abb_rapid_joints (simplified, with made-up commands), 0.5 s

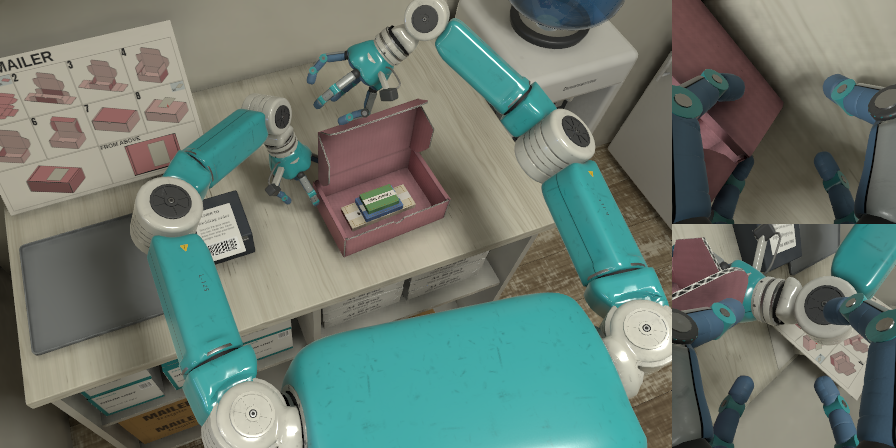R joints 97 23 -47 49 112 -80 6, 562 57 1141, -5 75 -66, 75 47 47, 72, tips 0 -43 123, 43 0 123, 0 43 123, -43 0 123. L joints 96 37 -94 66 125 -72 -34, 546 106 909, -14 -28 -95, -30 93 -23, 72, tips 0 43 123, 43 0 123, 0 -43 123, -43 0 123. Torso joints 391. Base. Camera -142 220 1901, 51 -13 -85, -22 -98 2
T_ROB_R: MoveAbsJ [96.9,23.0,-46.6,49.1,112.1,-79.6,5.6], v10, fine, tool0;
T_ROB_R: g_MoveTo 72.3;
T_ROB_R: Set_thumb [0.0,-43.0,123.0];
T_ROB_R: Set_index [42.7,0.0,123.1];
T_ROB_R: Set_middle [0.0,42.7,122.9];
T_ROB_R: Set_ring [-42.7,0.0,123.2];
T_ROB_L: MoveAbsJ [96.4,37.4,-93.7,65.7,124.6,-72.1,-33.5], v10, fine, tool0;
T_ROB_L: g_MoveTo 71.9;
T_ROB_L: Set_thumb [0.0,42.7,123.4];
T_ROB_L: Set_index [42.7,0.0,123.1];
T_ROB_L: Set_middle [0.0,-42.6,123.2];
T_ROB_L: Set_ring [-42.6,0.0,123.2];
Set_torso [390.7];
Set_base [0.0,0.0,0.0];

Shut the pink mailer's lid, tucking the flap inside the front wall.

T_ROB_R: MoveAbsJ [89.4,29.5,-46.6,69.9,109.9,-74.5,15.3], v200, fine, tool0;
T_ROB_R: g_MoveTo 73.1;
T_ROB_R: Set_thumb [0.0,-43.5,123.1];
T_ROB_R: Set_index [42.7,0.0,123.2];
T_ROB_R: Set_middle [0.0,43.1,122.9];
T_ROB_R: Set_ring [-43.0,0.0,123.3];
T_ROB_L: g_MoveTo 72.3;
T_ROB_L: Set_thumb [0.0,42.9,123.4];
T_ROB_L: Set_index [43.4,0.0,123.2];
T_ROB_L: Set_middle [0.0,-42.6,123.4];
T_ROB_L: Set_ring [-42.9,0.0,123.2];
Set_base [-0.1,0.0,0.0];
